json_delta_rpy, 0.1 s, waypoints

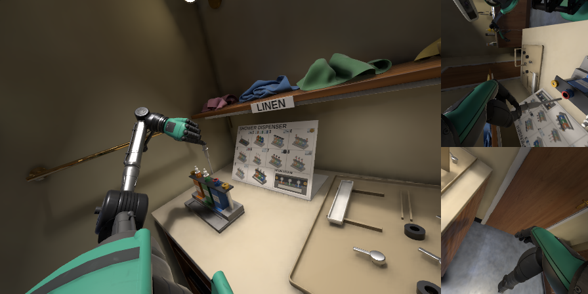R 448 -217 94, 0 0 -100, 100 1 0, 96, tips 15 -12 123, 21 106 124, 4 106 125, -13 107 122, -28 104 102. L 315 663 311, 77 9 -63, -11 99 0, 0, tips 16 -37 124, 16 -55 126, 7 -44 65, -10 -42 58, -21 -41 53. Base. Head 67 9. Camera 175 86 441, 32 91 -27, 88 -39 -27

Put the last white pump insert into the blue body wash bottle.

{"right": {"rotation": {"roll": 0.0, "pitch": 0.0, "yaw": -0.5}}, "left": {"position": {"x": 2.5, "y": -2.2, "z": -30.1}, "rotation": {"roll": -2.9, "pitch": 0.8, "yaw": 0.0}, "thumb": {"thumb_x": 1.1, "thumb_y": -5.6, "thumb_z": -1.8}, "index": {"index_x": 0.8, "index_y": 5.5, "index_z": -1.8}, "middle": {"middle_x": 0.0, "middle_y": 0.0, "middle_z": 0.4}, "ring": {"ring_x": -0.1, "ring_y": 0.1, "ring_z": 1.1}, "little": {"little_x": -0.1, "little_y": -0.2, "little_z": 1.3}}, "base": {"forward": 0.0, "left": 0.0, "turn_left": 0.1}, "head": {"pan": -0.7, "tilt": 0.5}}
